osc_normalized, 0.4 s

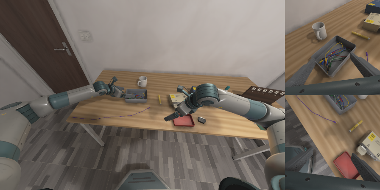R 471 -212 170, 32 21 -92, 64 -76 6, 128. L 712 93 127, 54 -53 -66, -71 -71 -1, 118. Base. Camera 136 -4 672, 70 -3 -71, -4 -100 0

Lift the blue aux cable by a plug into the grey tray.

[0.000, 0.000, 0.000, 0.000, 0.000, 0.000, -1.00, -0.017, -0.010, 0.025, -0.005, -0.013, 0.003, -1.00, 0.000, 0.000, 0.000]
